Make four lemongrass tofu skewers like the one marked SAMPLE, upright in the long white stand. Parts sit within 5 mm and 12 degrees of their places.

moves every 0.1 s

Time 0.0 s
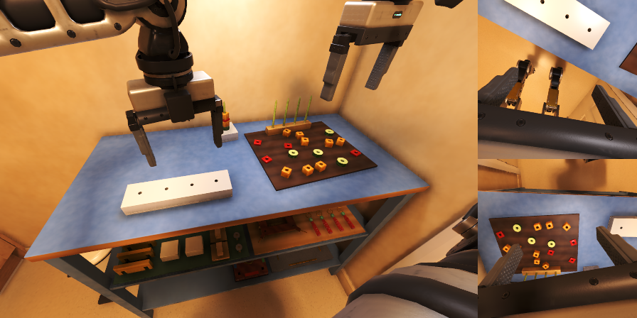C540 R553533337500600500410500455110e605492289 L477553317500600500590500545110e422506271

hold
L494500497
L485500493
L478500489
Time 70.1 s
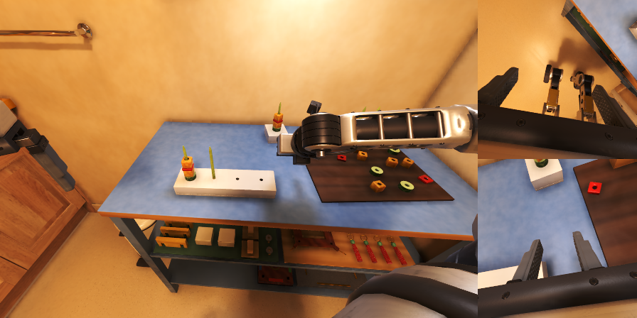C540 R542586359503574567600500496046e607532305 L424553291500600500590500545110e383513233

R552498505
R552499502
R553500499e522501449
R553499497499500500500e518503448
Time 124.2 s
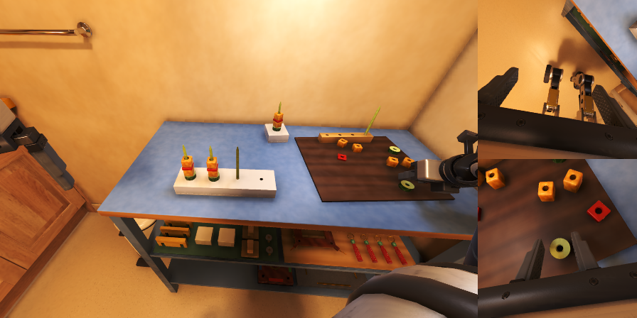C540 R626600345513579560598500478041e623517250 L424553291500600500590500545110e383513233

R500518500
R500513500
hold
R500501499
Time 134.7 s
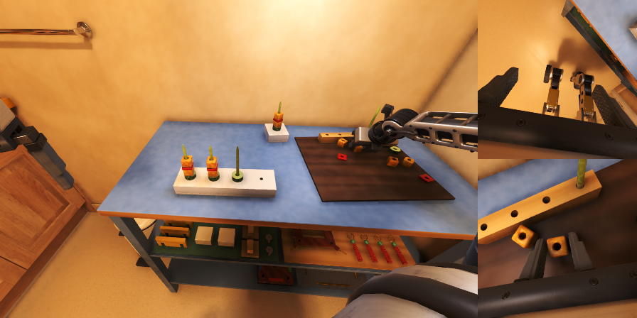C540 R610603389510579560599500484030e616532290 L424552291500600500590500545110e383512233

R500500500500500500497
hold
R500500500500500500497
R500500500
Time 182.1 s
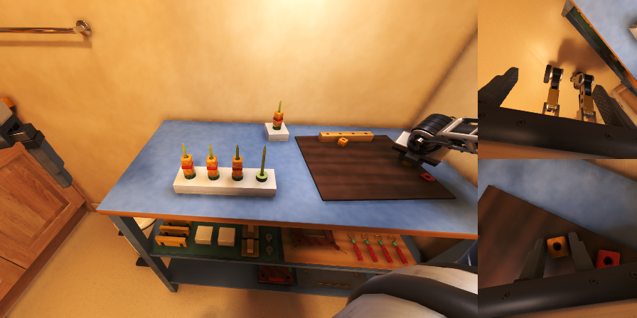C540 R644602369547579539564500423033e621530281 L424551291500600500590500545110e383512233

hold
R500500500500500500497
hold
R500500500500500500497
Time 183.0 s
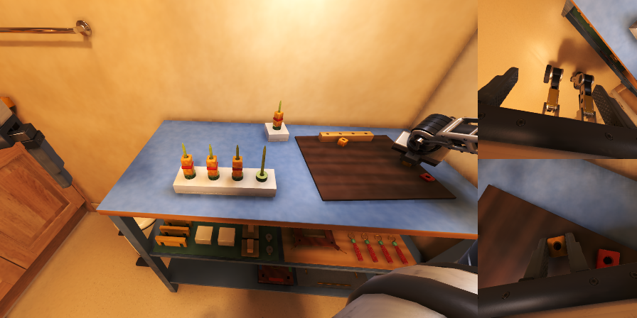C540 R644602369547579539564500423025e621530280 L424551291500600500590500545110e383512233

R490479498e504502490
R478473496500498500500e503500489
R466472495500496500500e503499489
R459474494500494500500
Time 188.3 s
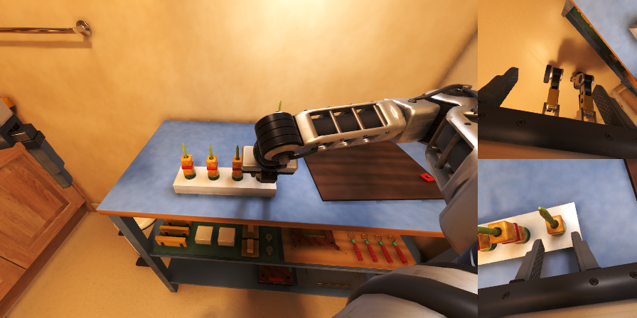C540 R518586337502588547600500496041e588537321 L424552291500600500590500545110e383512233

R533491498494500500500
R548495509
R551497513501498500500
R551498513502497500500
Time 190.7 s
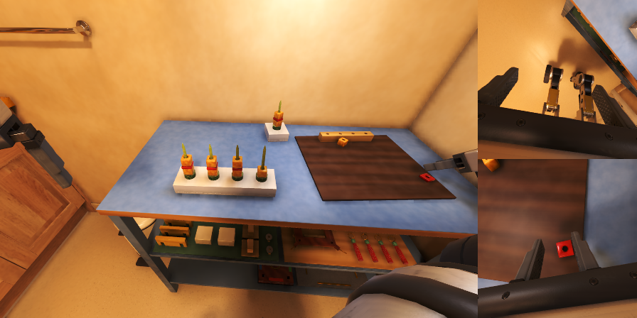C540 R645594352482579558595500530041e624540255 L424551291500600500590500545110e383512233

hold
hold
hold
R501500500
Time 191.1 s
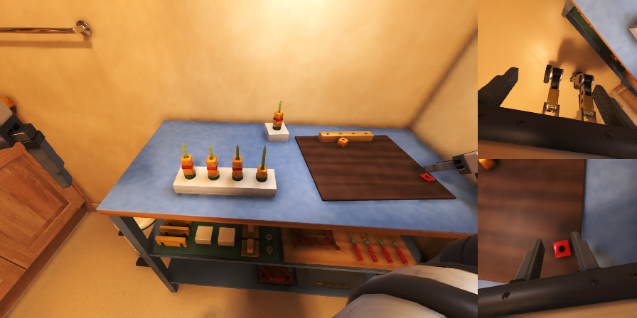C540 R645594352482579558596500529041e624540256 L424551291500600500590500545110e383512233

R501502500500500500495
R500509500500499500500
R500517501500498500500
R500519501
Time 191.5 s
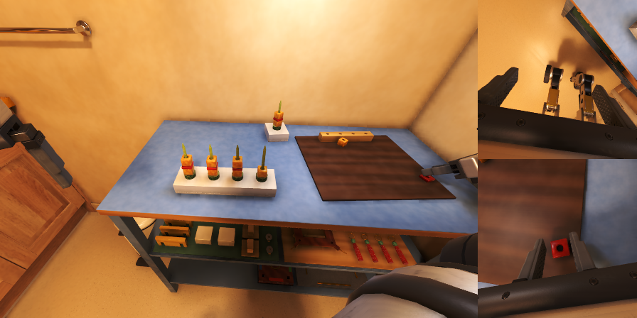C540 R646599353481579558595500531036e624542257 L424551291500600500590500545110e383512233

R500517500
R500510500
hold
hold
hold
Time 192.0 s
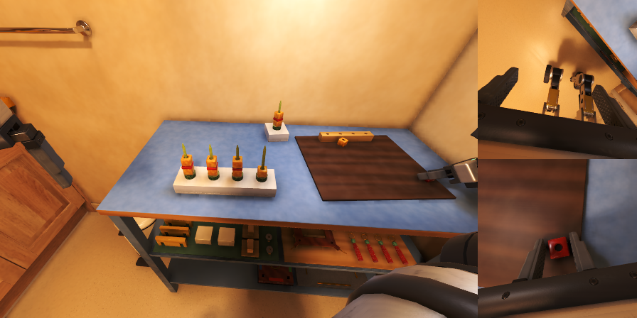C540 R646603353481579558595500531036e624543258 L424551291500600500590500545110e383512233

R500500500500500500497
R500500500500500500496
hold
R500500500500500500497
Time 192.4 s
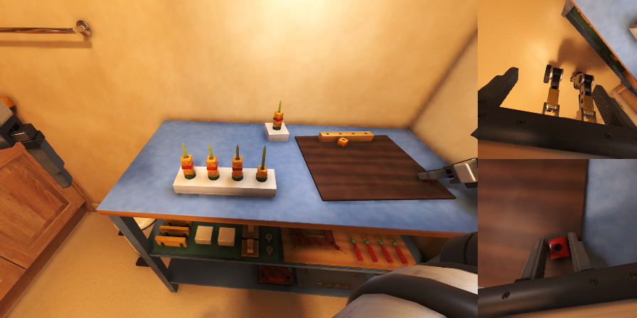C540 R646603353481579558595500531029e624543258 L424551291500600500590500545110e383512233

hold
R500500500500500500497
hold
hold
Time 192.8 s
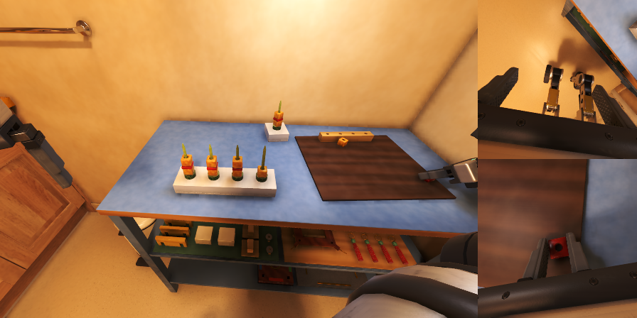C540 R646603353481579558595500531027e624543258 L424551291500600500590500545110e383512233

R498494500
R493483500
R482475499
R469471499500501500500e501487482
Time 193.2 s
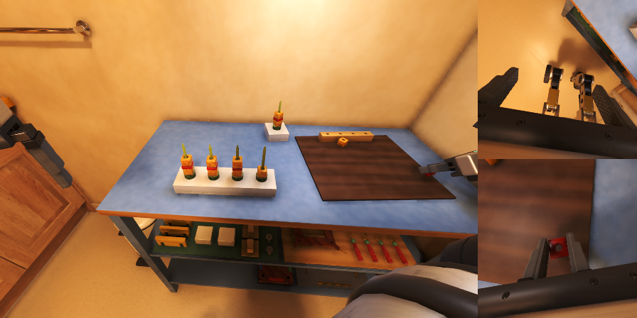C540 R640595352481579558595500531027e624540255 L424551291500600500590500545110e383512233

R460471499500502500500e500486480
R454474499500503500500
R451478501500504500500
R450481503500505501500
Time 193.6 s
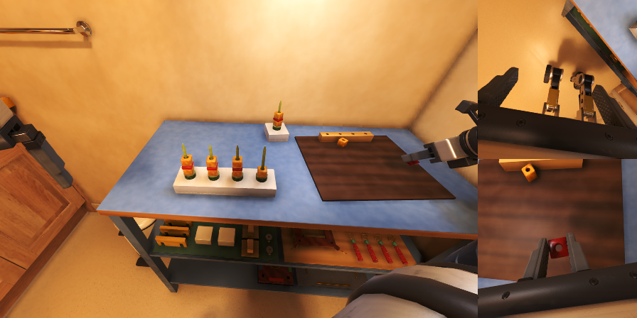C540 R619584352485579559597499526027e624532248 L424552291500600500590500545110e383512233

R450483505500505501500e500487503
R450485507500505501500e501493508
R450486509500505501500
R450487511500505501500
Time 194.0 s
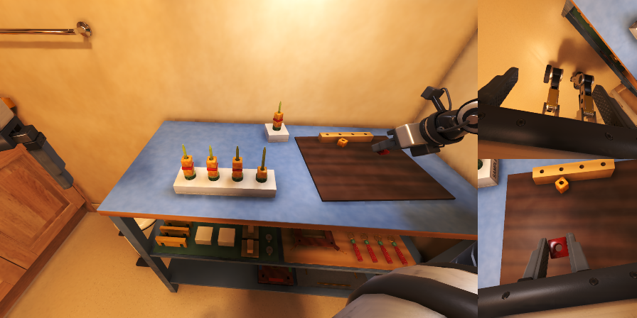C540 R597578356489579560598500518027e624527252 L424552291500600500590500545110e383512233

R449488512500505500500
R450489512500506500500
R450489510500506501500e496508540
R449489507500506501500
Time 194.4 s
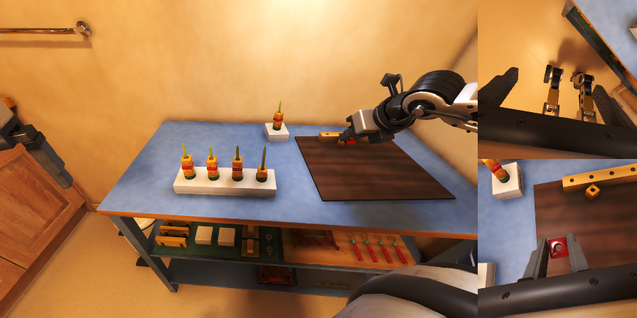C540 R574572360494579561599500510027e623528268 L424552290500600500590500545110e383512233

R448490502500505501500
R448491495500505501500
R450492489500505500500
R451492483500505500500
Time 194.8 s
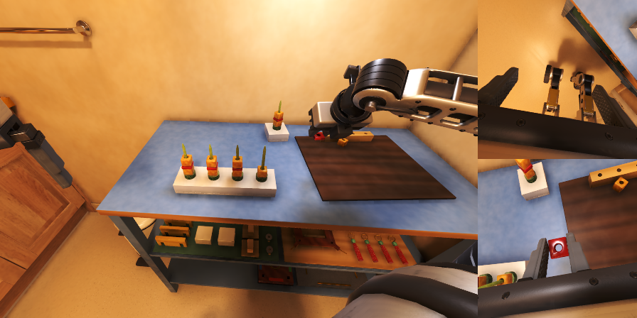C540 R552568357499579561600500502027e618530288 L424551291500600500590500545110e383512233

R452493480500504500500
R452494479500504500500
R452495481500504500500
R452495485e454501546
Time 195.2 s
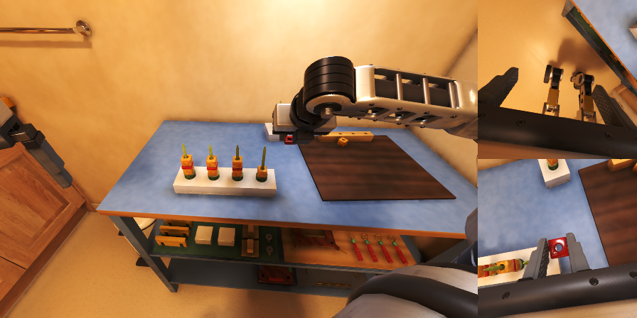C540 R530565348502579562600500497027e603532309 L424551291500600500590500545110e383512233

R457496491500501501500e455497536
R467498496e466499524
R480500498
R492501499
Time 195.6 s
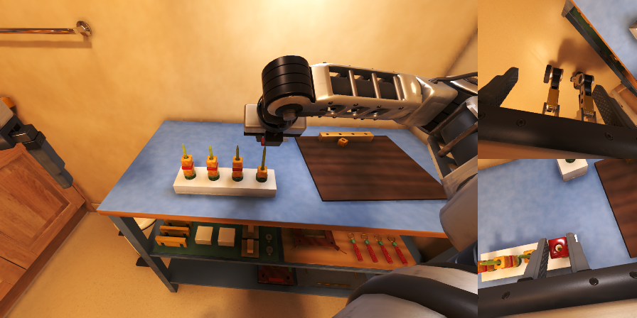C540 R518565346502579562600500496027e588532321 L424552291500600500590500545110e383512233

hold
hold
hold
R500506501
R500514501
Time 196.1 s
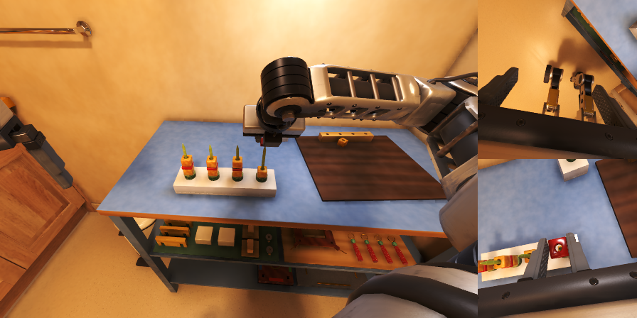C540 R518566346502579561600500496027e588533321 L424552291500600500590500545110e383512233

R500524501
R500531500
R500534500
R500532500
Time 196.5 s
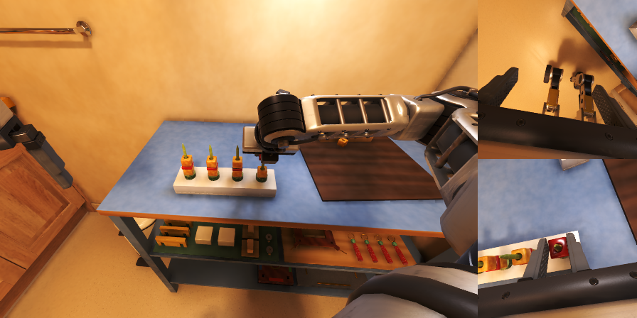C540 R518579347502579561600500496027e588538320 L424552291500600500590500545110e383512233

R500525499
R500516499500500499500
R500508500
hold
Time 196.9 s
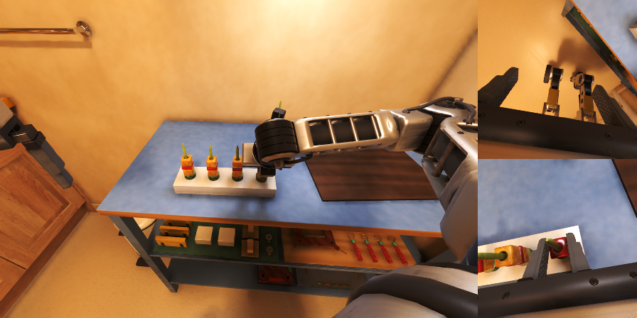C540 R518586346503579562600500496027e588542320 L424552291500600500590500545110e383512233

R500500500
hold
R500500500500500500516
hold
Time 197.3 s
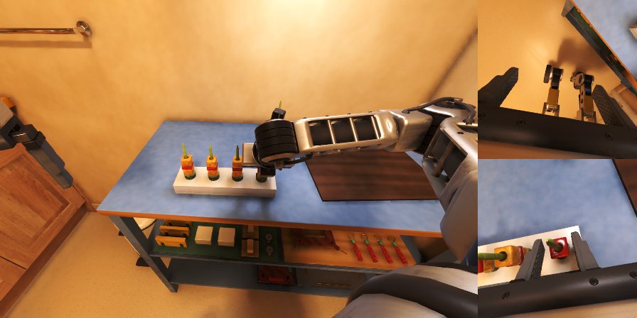C540 R518587347503579562600500496043e588542320 L424552291500600500590500545110e383512233

hold
hold
R500498499
R500488495
R499476492
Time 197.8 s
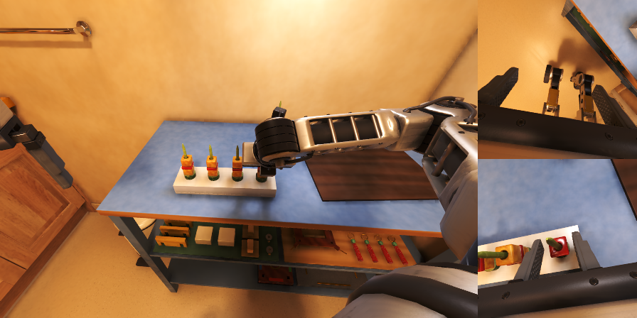C540 R518584345503579561600500496043e588541320 L424552291500600500590500545110e383512233

R495463493e494485506
R494456498e492480507
R506463511
R522475525
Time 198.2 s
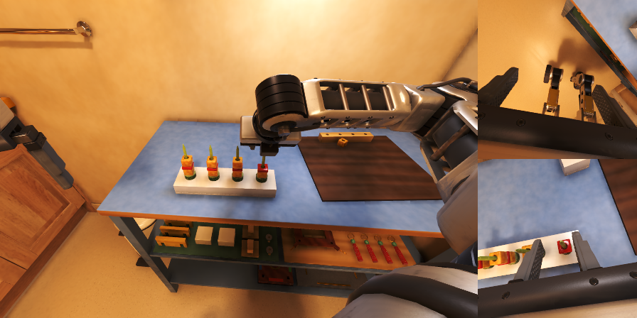C540 R518568346503579562600499496043e587534321 L424552291500600500590500545110e383512233

R533488533
R538498535
R542504533500498500500
R544507529500495500500
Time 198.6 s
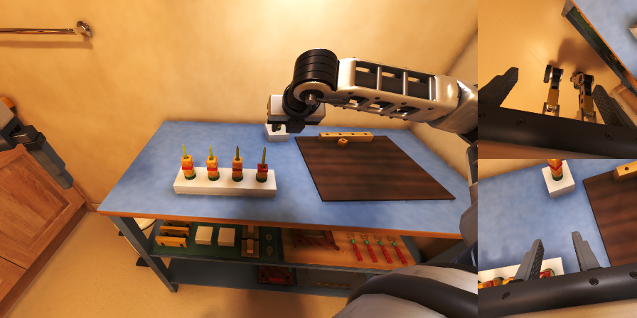C540 R534566361502579561600500497043e602533310 L424552291500600500590500545110e383512233

R545509526501493500500
R545511523501491500500
R546512520500489500500
R547513519500488500500e520496466
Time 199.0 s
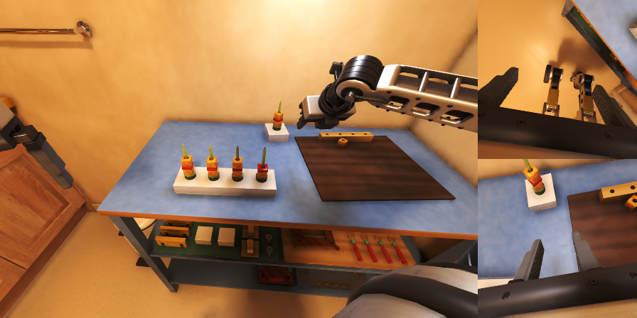C540 R554570371494579561599500511043e615531294 L424552291500600500590500545110e383512233

R546514518500487500500e514497473
R545515518500487500500e511499479
R545515519500487500500
R545517519500487500500
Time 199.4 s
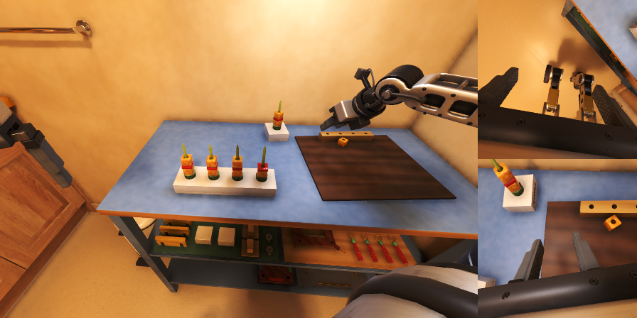C540 R574576380481579558596501530043e619529284 L424551291500600500590500544110e383512233

R543520520500488499500
R541521522501489499500
R538524522501490500500
R534526521500492500500
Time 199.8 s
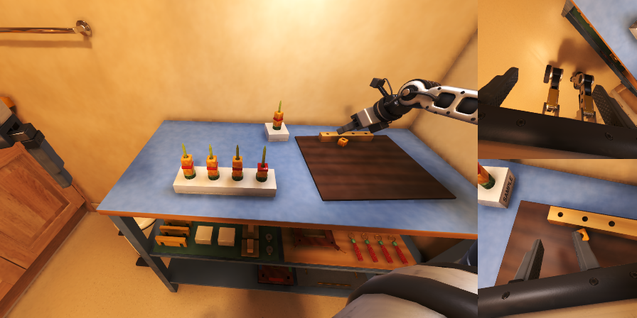C540 R593586389472579555589501545043e617531288 L424551291500600500590500545110e383512233

R524523516500495499500
R513520509
R506512504
hold
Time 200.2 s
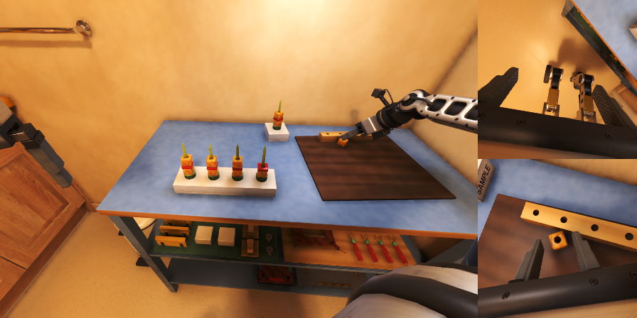C540 R600594394470579553587500549043e614533295 L424551291500600500590500545110e383512233

hold
hold
hold
R500506499500495500488
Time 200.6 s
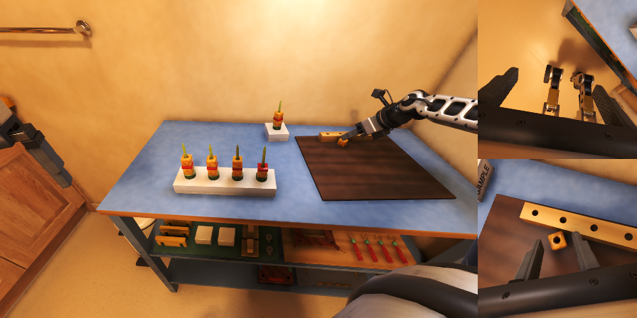C540 R600594394470579553587500549043e614533295 L424551291500600500590500545110e383512233

R500512499500490500500
R501517499500491500500
R501518499500494500500
R500512499500497500500
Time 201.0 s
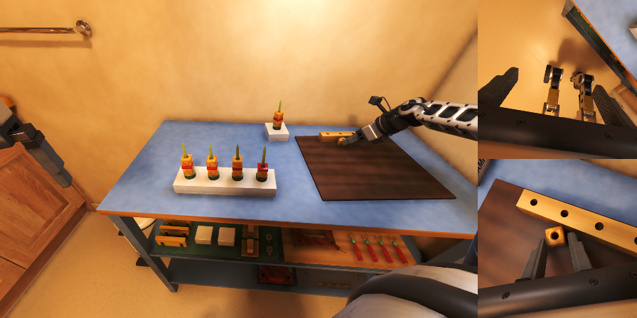C540 R601601394464579549581500559031e611535298 L424551291500600500590500545110e383512233

hold
hold
hold
R500500500500500500497
R500500500500500500496
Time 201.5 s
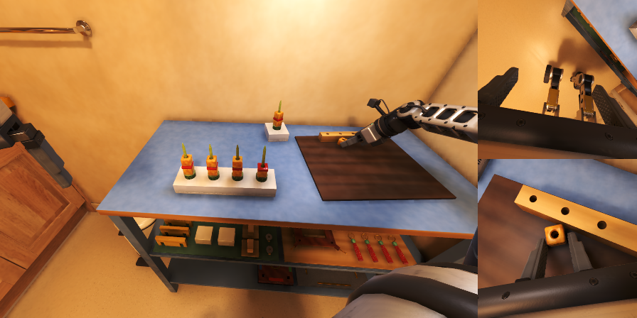C540 R600602393463579549580500560030e611535299 L424551291500600500590500545110e383512233

hold
R501500500500500500497
hold
hold
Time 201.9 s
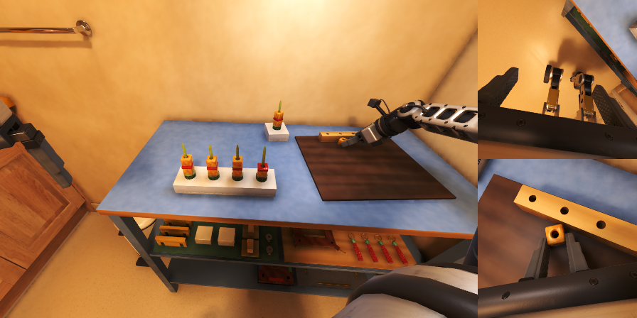C540 R601602393463579549580500560025e611535299 L424551291500600500590500545110e383512233

R498494499
R495484497
R489474493500501500500
R479469487500503500500
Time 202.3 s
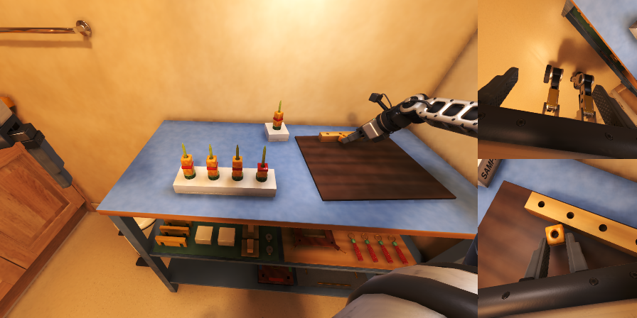C540 R598596392464579549580500560024e614533295 L424551291500600500590500545110e383512233

R470469482500506500500
R466472479500508500500
R463475478500510501500
R461479476500511501500e508498484
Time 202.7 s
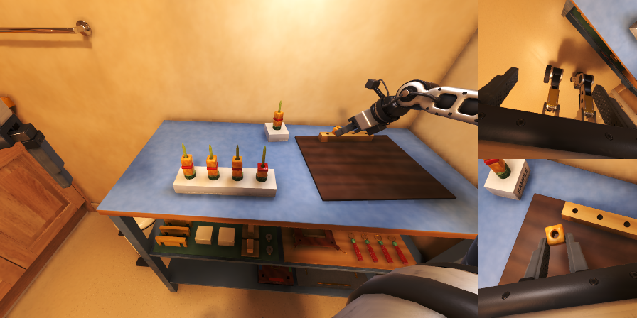C540 R584583383470579554587499550025e619529284 L424551291500600500590500545110e383512233

R461481476500511500500
R461482476500512501500
R460485475499512501500
R460486475499512501500
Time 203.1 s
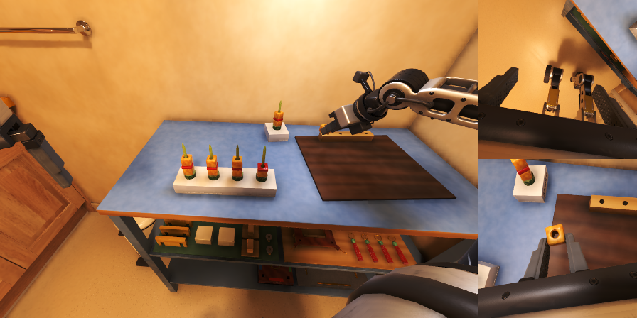C540 R566575372480579558594500534025e620529282 L424551291500600500590500545110e383512233

R459486475500513500500
R459487475500513500500
R459488475499512501500
R459489475499512501500
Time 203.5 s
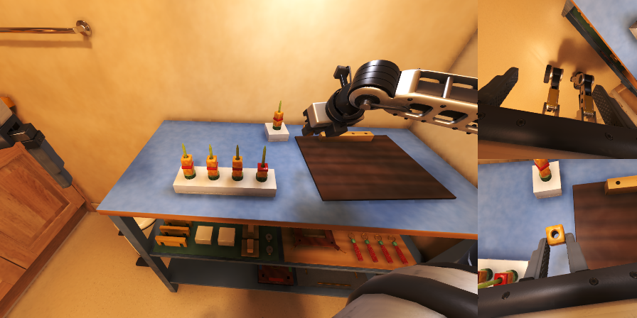C540 R548569360491579561599500515024e616530291 L424551291500600500590500545110e383512233

R459491475500511500500
R459492475500510500500
R460493475500509500500e460502545
R460494475500507500500
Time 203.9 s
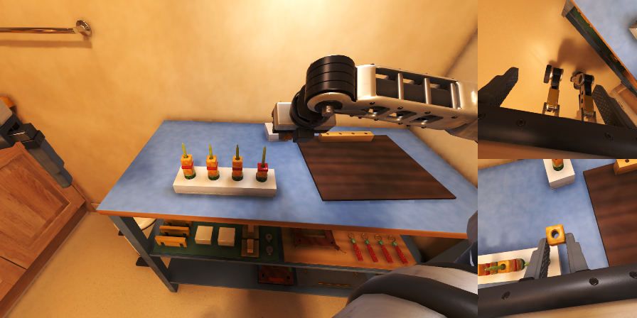C540 R530565349500579562600500500025e601533311 L424551291500600500590500545110e383512233

R466496478499505500500
R474498483
R484499490
hold
